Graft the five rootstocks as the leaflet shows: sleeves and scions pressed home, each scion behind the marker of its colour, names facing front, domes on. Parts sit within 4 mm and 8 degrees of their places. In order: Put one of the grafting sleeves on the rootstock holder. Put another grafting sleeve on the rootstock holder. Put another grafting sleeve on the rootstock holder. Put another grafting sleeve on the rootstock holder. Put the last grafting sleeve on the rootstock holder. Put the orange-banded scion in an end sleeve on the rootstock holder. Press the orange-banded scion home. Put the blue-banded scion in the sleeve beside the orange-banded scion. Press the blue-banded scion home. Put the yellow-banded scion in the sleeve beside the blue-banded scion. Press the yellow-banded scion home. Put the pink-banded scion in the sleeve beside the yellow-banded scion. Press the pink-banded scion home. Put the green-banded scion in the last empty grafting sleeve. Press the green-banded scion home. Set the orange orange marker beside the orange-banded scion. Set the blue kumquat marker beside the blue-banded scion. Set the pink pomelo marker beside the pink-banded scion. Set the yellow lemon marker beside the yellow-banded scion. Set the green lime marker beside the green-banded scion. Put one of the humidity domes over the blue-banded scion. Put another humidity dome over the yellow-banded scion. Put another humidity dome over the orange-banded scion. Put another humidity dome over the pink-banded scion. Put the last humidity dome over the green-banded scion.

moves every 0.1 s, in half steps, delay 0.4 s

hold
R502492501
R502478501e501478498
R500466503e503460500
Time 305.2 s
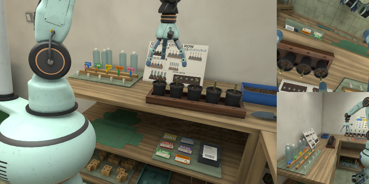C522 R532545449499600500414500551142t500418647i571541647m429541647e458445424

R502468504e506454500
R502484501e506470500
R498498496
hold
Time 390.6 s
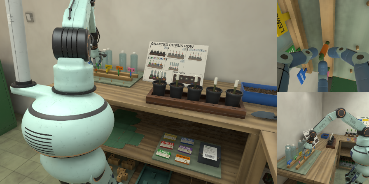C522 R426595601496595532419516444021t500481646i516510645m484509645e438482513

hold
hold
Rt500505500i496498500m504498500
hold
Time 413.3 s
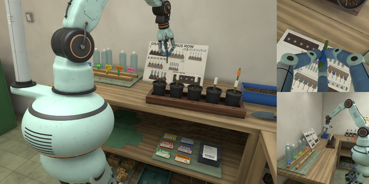C522 R551553530521596516415511552008t500489646i511506646m490506647e482450470

R582480436499508502500
R585484436500508500500
R585490436500508500500
R582500436499508502500
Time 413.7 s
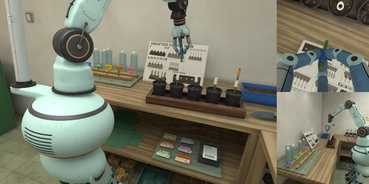C522 R569547516521597513419510557008t500489646i511506646m490506647e489452465

R582510436499508502500
R578524438498506499500
R567534447498504499500
R552540461500504500500
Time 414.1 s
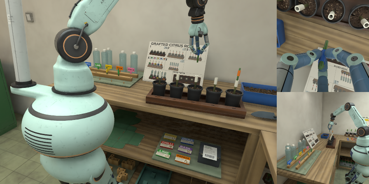C522 R588545502520597512422509562008t500489646i511506646m490506646e500457462

R538542472
R523538483500502497500
R508528494
R501516498500502500500
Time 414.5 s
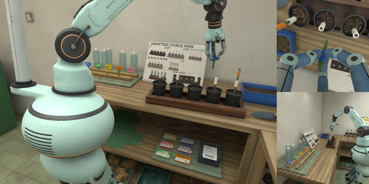C522 R603552491520597511424508565008t500489646i511506646m490506646e511466459

hold
hold
hold
hold
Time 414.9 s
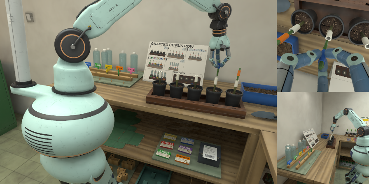C522 R606558488521597510425509566008t500489646i511506646m490506646e514470458

R497504500
R497510500
R497512500
R497512500
R500510500
R502510501
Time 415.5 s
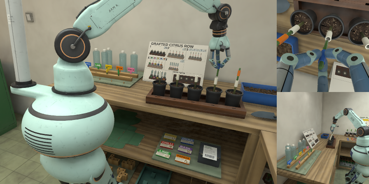C522 R606559488521597510425509566008t500489646i511506646m490506646e514470458

R502512501
R500512500
R500512500
R500512500
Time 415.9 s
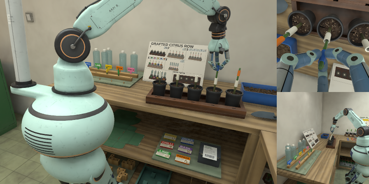C522 R605561488520597510425509566008t500489646i511506646m490506646e515471458

R500510500
hold
hold
Rt500504498i493496496m507496496
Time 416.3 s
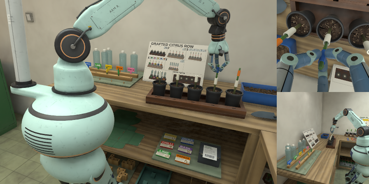C522 R605564488520597510425509566008t500489646i511506646m490506646e515472459

Rt500501499i498499499m502499499
Rt500499500i501501500m499501500
Rt500497500i503502500m497502500
Rt500496500i504502500m496502500
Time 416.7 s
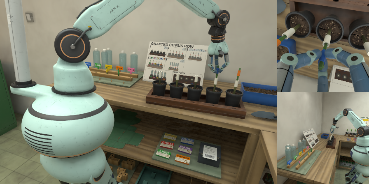C522 R605564488521597510425509566008t500489646i511506646m490506646e515472459

Ri503502500
Rm497502500
Rt500498500
R500498500
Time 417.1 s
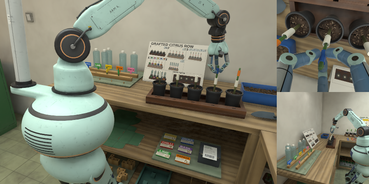C522 R605565488520597510425509566013t500486646i513507646m488507647e515472459

R501486498
R501474498t500499501
R500464497
R500462497i499500499m501499499
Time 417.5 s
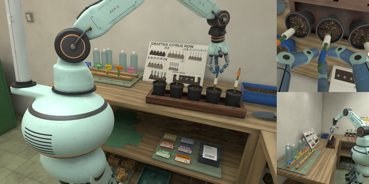C522 R605565488520597510425509566019t500483646i515509646m485509647e515472459

R500468497t500504498i494497497m506497497
R498478496t500502499i499499499m501499499
R500488497t500505498i495497498m505497498
Rt500507497i492495496m508495496
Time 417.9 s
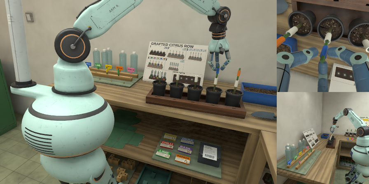C522 R605559488521597511425509566020t500482647i515509646m484509647e514469458

Rt500509496i489494494m511494494
Rt500501502i501501503m500500503
Ri503502505
Rt500499503m498502504
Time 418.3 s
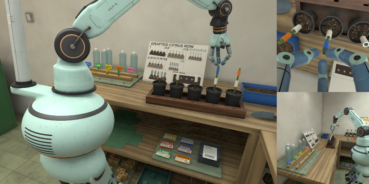C522 R605555487521597510425509566012t500485645i512507644m488507645e513468457

Rt500503501i498499501m502499501
Rt500505500i496498500m504498500
Rt500505500i495497500m504498500
Rt500505500i495497500m504498500
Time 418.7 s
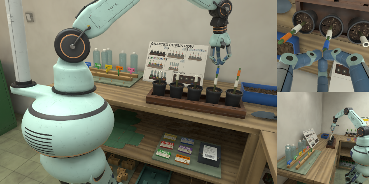C522 R605555487520597510425509566007t500488646i510506646m490505646e513468457

Rt500503499i496498498m504498498
R500502500t500505498i494497497m506496497
R500506500t500506497i494496496m507496496
R500512500
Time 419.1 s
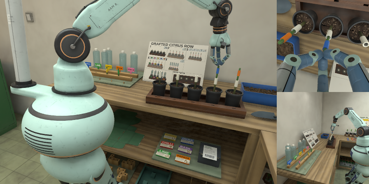C522 R605555487520597510425509566001t500492647i507504647m493504647e513468457

R500516500m506496497
R500518500t500505498
R500518500
R500522500t500507496i491496495m509496495
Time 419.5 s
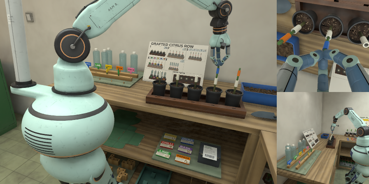C522 R605556487520597510425509566000t500493647i507504647m494504647e513469457

R500522500m509496496
R500522500
hold
hold
